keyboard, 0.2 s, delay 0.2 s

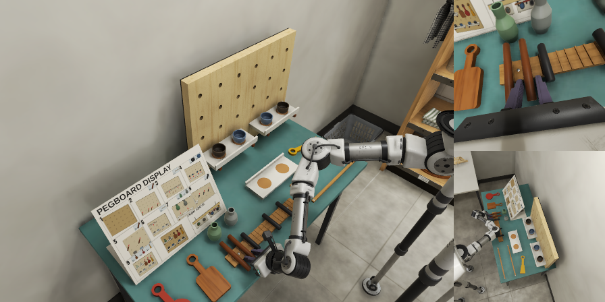R 94 1036 548, -50 71 50, 71 0 70, 24. Base. Camera 1801, 1 70 72, 100 -1 0

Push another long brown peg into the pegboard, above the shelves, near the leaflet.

> r3 x24
